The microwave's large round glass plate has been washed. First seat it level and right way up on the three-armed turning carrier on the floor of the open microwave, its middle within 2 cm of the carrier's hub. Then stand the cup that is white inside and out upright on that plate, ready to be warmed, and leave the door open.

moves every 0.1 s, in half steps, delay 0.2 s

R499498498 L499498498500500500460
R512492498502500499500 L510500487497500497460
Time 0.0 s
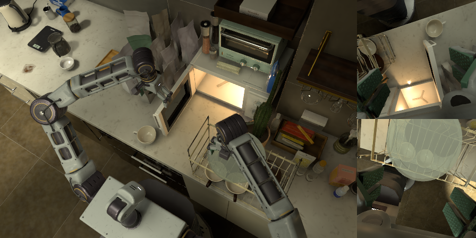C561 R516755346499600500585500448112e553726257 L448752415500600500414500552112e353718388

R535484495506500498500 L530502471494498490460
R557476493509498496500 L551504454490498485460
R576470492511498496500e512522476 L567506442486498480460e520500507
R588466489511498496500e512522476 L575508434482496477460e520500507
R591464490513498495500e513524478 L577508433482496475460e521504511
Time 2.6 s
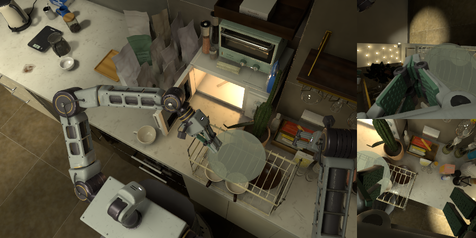C561 R584730342510594534589507454112e560739246 L506749356560560447431572503000e371723396

R493494498 L495496498
hold
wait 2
L497496497
L498494494497498499500
L500488489493496498500
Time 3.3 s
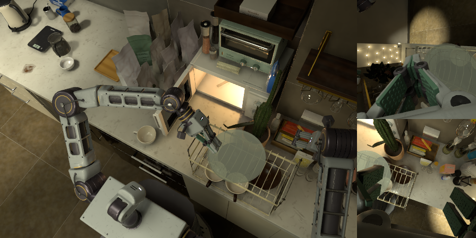C561 R584730341510594534589507455112e560739246 L506749356560560447431572503000e371722396

L503484486487494499500
L505480481482492498500
L508476476478488500500
L509470473474486499500
L510466470470484499500
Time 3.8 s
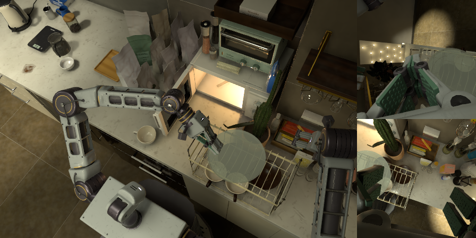C561 R584730341510594534589507454112e560739246 L508746352564553444432573491000e371723397

L512462470464482501500
L512458470460482503500
L513456472456480502500
L511454472450478504500
L510454475447478508500
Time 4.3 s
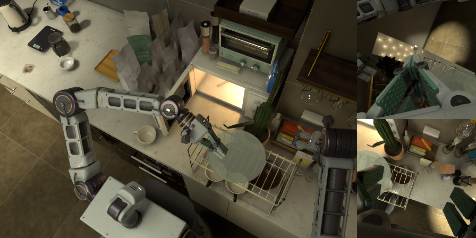C561 R584730341510594534589507454112e560739246 L512736344572535441435563458000e371723397

L509454479445478508500
L509454484443478509500
L506456489440476511500
L506462493437476514500
L504468499437476514500
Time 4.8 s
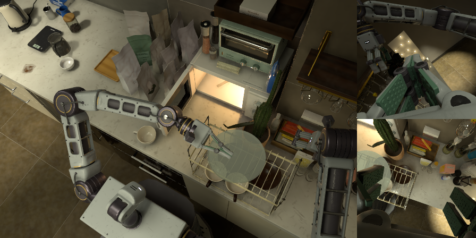C561 R584730341510594534589507454112e560739246 L516724339583512446445525421000e371724398

L503474503437476514500
L501480508436478517500
L499490513436478517500
L497496514438476518500
L496502517440476517500
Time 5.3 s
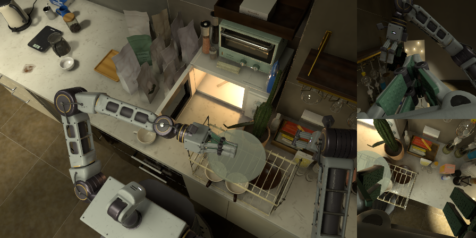C561 R584730341510594534589507454112e560739246 L518718340593497463465465413000e371726400

L491510516442478516500e504504505
L489516517445478517500e501502502
L487520516447478518500e503502503
L485526517451478517500e503504503
L484526515455478516500e503504503
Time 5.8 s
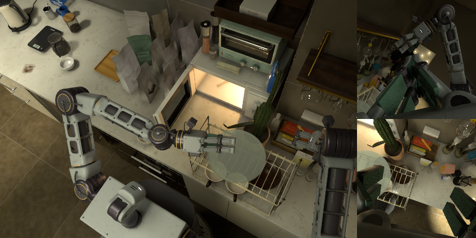C561 R584730341510594534589507454112e560739246 L516721345599499487491419442000e371727401

L482530514458480514500e503504503
L481528512464482512500
L481526512468482510500
L480526510472482511500
L481522507476484509500
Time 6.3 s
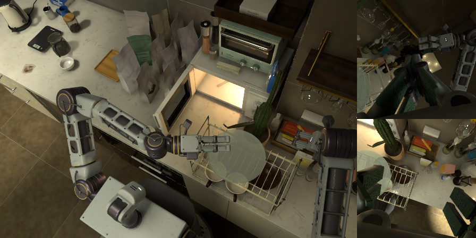C561 R584730341510594534589507455112e560739246 L512729349599510504511403479000e371728401

L484518504480488508500
L486516503483490507500
L489510504489492504500
L490506502493496505500
hold
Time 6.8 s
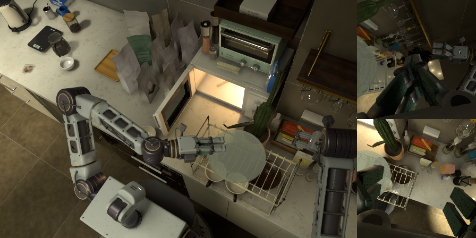C561 R584730341510594534589507454112e560739246 L509736351597519513519402501000e371728401

hold
hold
Le510512509
Le519528521
Le525536527
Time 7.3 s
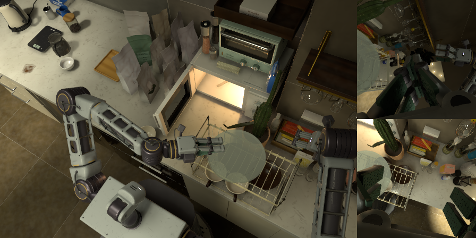C561 R584730341510594534589507454112e560739246 L508736351597521514521402503000e371729402

Le528540528
L496498500499500498500e529540525
L496498500e528542523
Le530542521
L497496499e533544519
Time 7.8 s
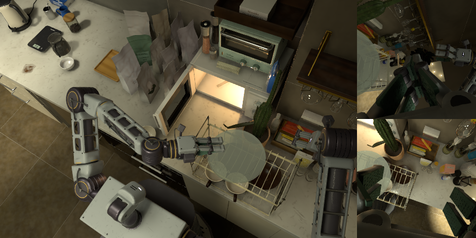C561 R584730342510594534589507454112e560739246 L508736351597521514521402503000e378739409

Le535544519
Le534546517
Le534546515
Le535548512
Le534546510
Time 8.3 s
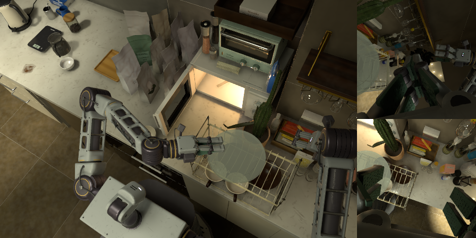C561 R584730341510594534589507454112e560739246 L508736351597521514521402503000e386751413

Le536550510
L496496500e538548504
Le537548503
Le537548501
Le538548498
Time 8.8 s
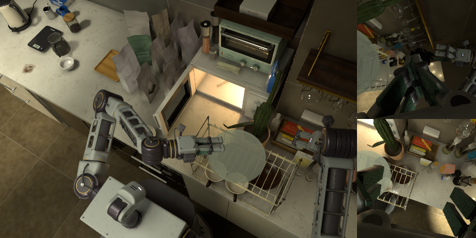C561 R584730341510594534589507454112e560739246 L508736351597521514521402503000e395763415

Le539548496
L497496499501498497500e539552496
L496496500e536548493
Le537550490
L497496499500500500500e532540490
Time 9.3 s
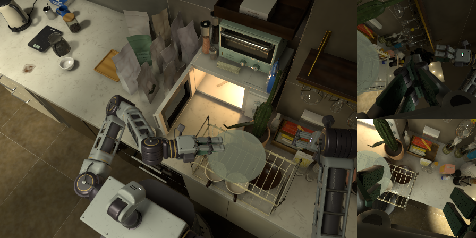C561 R584730341510594534589507454112e560739246 L508736351597521514521402503000e405776414

Le517524495
L496498500
hold
hold
hold
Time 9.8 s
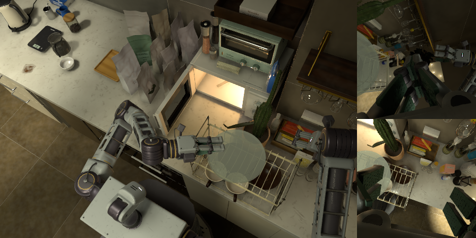C561 R584730341510594534589507454112e560739246 L508736351597521514521402503000e410781413

hold
R497502499 L497502499
R496512500e499512503 L497512499e500518500
R496526500e498526505 L496526500e500532500
R496536500e500540504 L496538500e500544500
R497542499e503544501 L496544500e498546501
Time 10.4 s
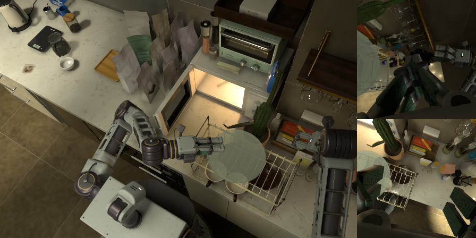C561 R584732341510594534589507454112e560742245 L508739351597521514521402503000e410785413

R497542499e503542501 L497544499e498546501
R495538498e501540502 L497538499e498542501
R495538498e501540504 L495538498e500542500
R496534500e500538504 L495536498e500542500
R497534499e500538504 L496536500e500542500
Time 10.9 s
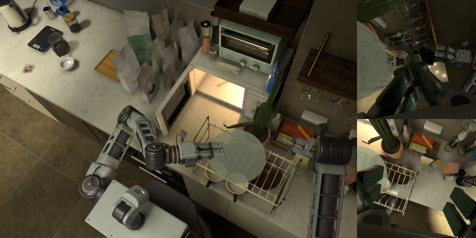C561 R584744341510594534589507455112e560754245 L508751351597521514521402503000e409797413

R497536499e500540504 L496536500e500542500
R497540499e501542504 L496540500e500546500
R496536500e500540504 L497536499e500542500
R496536500e500540504 L497536499e500542500
R495540498e501542504 L496540500e500546500
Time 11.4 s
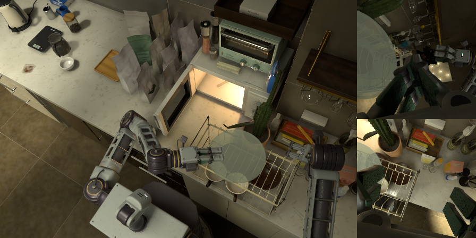C561 R584756341510594534589507454112e560765245 L508763351597521514521402503000e409808413

R496538500e501542504 L496540500e500546500
R497536499e500540504 L497538499e500542500
R497536499e500538504 L497536499e502542499
R496528500e498534507 L497528499e502538499
R496516500e497522508 L496516500e502526499
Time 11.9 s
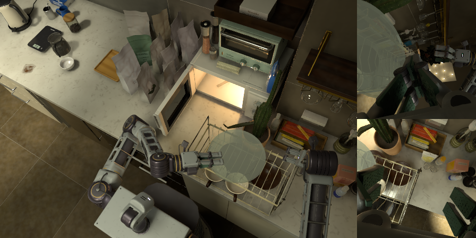C561 R584767341510594534589507454112e560777245 L508774351597521514521402503000e409820413

Re498510507
hold
hold
hold
hold
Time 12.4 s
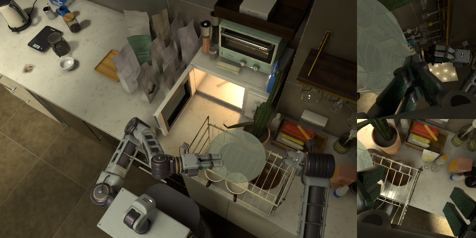C561 R584770341510594534589507455112e560780246 L508777351597521514521402503000e410822413

L501512480500496500500
L504526460500492500500
L505534447500490500500
L504534445500488500500
L505534447500488500500
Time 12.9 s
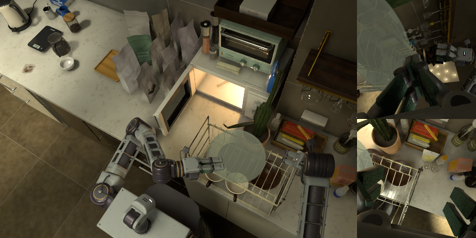C561 R584771342510594534589507454112e560780246 L509781346596521518521402504000e415820410

L503532454500490500500
L502528471
L498522488500498500500
L497516497
L497514499
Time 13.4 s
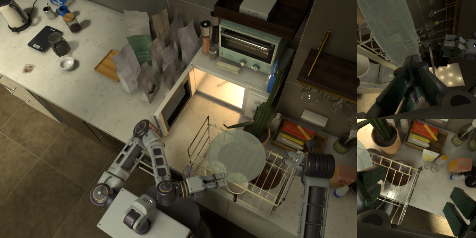C561 R584771341510594534589507454112e560780246 L511790335594521526520402505000e423818406

L497508499
hold
L501522502
hold
hold
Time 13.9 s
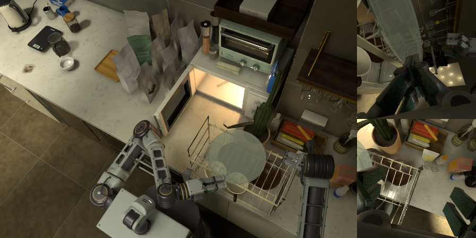C561 R584771341510594534589507454112e560780246 L510792334595520526519402505000e423818406

L493496492
L486492482
L481496473
L482504475
hold
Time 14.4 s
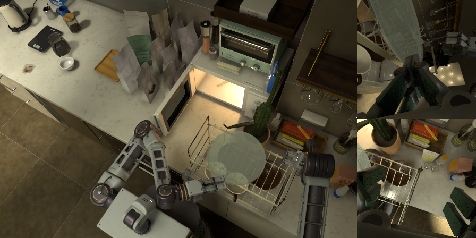C561 R584771342510594534589507455112e560780246 L509792332594520526520402505000e425817404

hold
L497502499
hold
L497502497
L493500492
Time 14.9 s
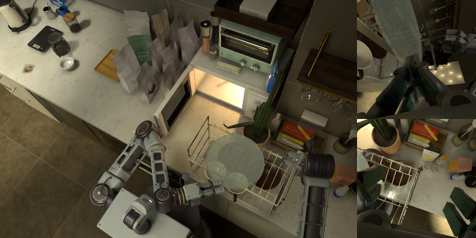C561 R584771341510594534589507454112e560780246 L507792329594520526519402505000e426816404

L488498485500502500500
L489492487500502496500
L493488494502502493500
L496484500501504491500
L492484501501504491500
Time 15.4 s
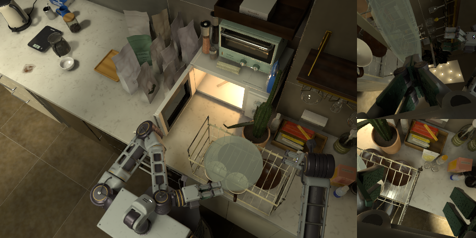C561 R584771341510594534589507454112e560780246 L506791327595518525517402505000e427815403

L480492497502502493500
L468498489
L463504489502502499500
L466504490
L481502495
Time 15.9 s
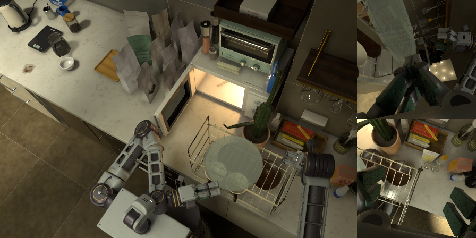C561 R584771342510594534589507454112e560780246 L502790326596512523512401503000e425816405

L493500498
hold
hold
L496508500499500503530
L496518500498500505500
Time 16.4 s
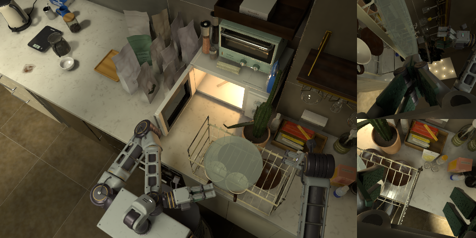C561 R584771341510594534589507454112e560780246 L499791326597513523512401503000e425816405

L497522499498500505500
L501520502500500504500
L508514510500498504500
L516506519
L520502524500498500500
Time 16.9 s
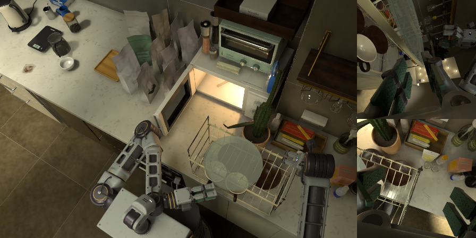C561 R584771341510594534589507454112e560780246 L499796326596517523516401504030e424818405

L523500525500498500500
L523498525500498500500
L521496526500498500500
L518496525499496498500
L516498519
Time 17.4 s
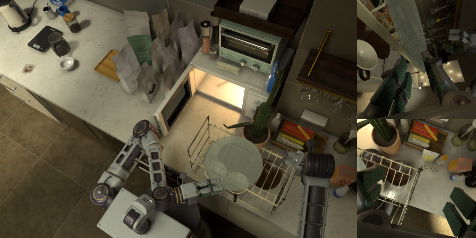C561 R584771342510594534589507454112e560780246 L506797333595518525517402504030e421821408

L508498510
hold
L498498501
hold
L498498501500500500470
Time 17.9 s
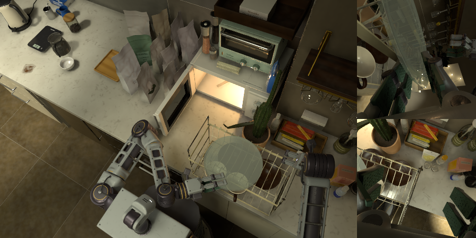C561 R584771341510594534589507454112e560780246 L509797336595517526517402505030e420822408

hold
hold
hold
hold
hold
L496500500500500504500
